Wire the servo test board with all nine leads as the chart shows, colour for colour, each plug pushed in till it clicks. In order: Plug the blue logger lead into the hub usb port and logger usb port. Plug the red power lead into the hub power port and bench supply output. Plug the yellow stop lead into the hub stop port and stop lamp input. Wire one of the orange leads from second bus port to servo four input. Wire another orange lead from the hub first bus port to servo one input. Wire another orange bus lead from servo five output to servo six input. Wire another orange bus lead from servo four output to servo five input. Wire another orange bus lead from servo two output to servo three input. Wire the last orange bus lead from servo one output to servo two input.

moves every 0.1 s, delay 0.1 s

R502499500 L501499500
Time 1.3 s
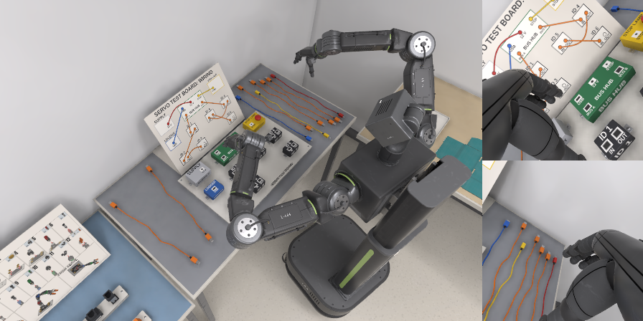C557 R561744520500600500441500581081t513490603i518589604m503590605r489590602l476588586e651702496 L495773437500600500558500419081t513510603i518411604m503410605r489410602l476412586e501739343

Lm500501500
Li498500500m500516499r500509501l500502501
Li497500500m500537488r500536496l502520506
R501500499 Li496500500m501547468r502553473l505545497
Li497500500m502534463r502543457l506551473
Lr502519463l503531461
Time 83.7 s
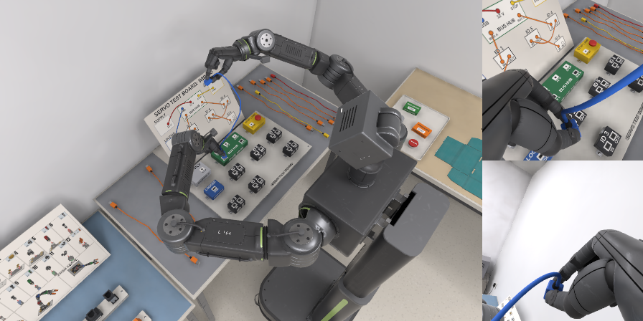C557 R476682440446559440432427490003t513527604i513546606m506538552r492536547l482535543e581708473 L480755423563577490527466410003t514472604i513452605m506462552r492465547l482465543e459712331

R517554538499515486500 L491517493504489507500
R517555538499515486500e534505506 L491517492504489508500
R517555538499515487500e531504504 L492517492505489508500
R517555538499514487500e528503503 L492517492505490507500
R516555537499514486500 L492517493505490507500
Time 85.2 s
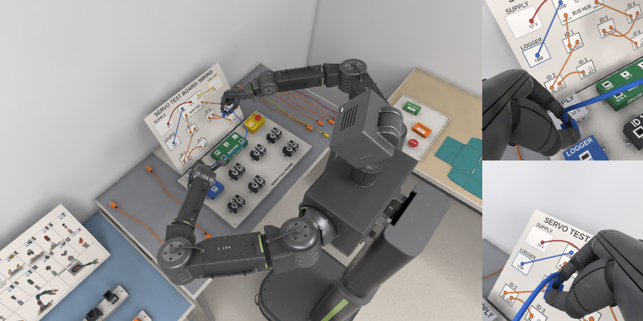C557 R481756470459585466413475543003t513527604i513546606m506538552r492536547l482535543e594716476 L468777417533590527569496428003t514472604i513452605m506462552r492464547l482465543e460720315

R481566494500514488500 L501531500503493505500
R482566491500512490500 L503534502503494504500e507526507
R483564488500510492500 L505535503502494504500e507525509
R485559485500508494500 L505534503502495504500e508525509
R488548485500505496500 L505528503502496503500e507521508
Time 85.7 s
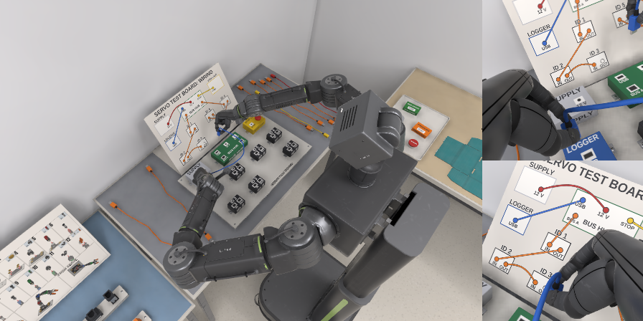C557 R474783469467590472420489558003t513527604i513546606m506538552r492536547l482535543e581729470 L467790417524591533576503435003t513472604i513452605m506462552r492464547l482465543e463730315

R491535488500503497500 L504520502502497502500
R495520492 L503512501501498501500
hold
hold
hold
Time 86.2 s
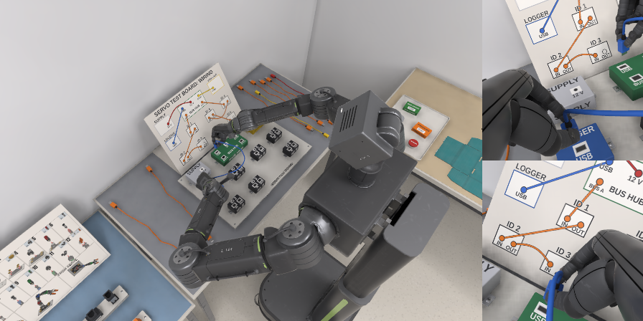C557 R470797465470591473422493562003t513527604i513546606m506538552r492536547l482535543e574736464 L468798418521591536579507438003t513472604i513452605m506462552r492464547l482465543e465736317

hold
L501499499
hold
R501500499500501500500
R501502499500502500500
R501504499500504501500
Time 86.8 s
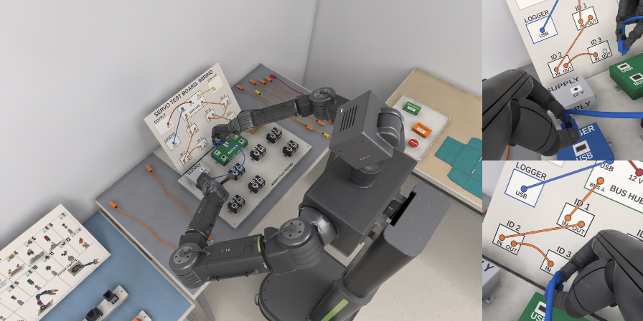C557 R470797465470592473422493562003t513527604i513546606m506538552r492536547l482535543e574736464 L468798418520591536579507439003t513472604i513452605m506462552r492464547l482465543e465736317

R501508499499506501500
R501513499498508500500
R502515499498508500500
R501513499499507500500
R502510499499503500500
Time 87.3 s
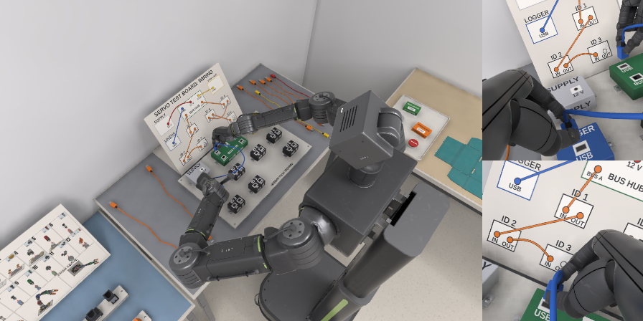C557 R470801464468591474427494568003t513527604i513546606m506538552r492536547l482535543e573740461 L468798418520591536579507439003t513472604i514452605m506462552r492464547l482465543e465736317

R501506499500498500500
R501504500500495500500
R500501500500494500500
R501501500500498500500
R501501499500502500500e497499499
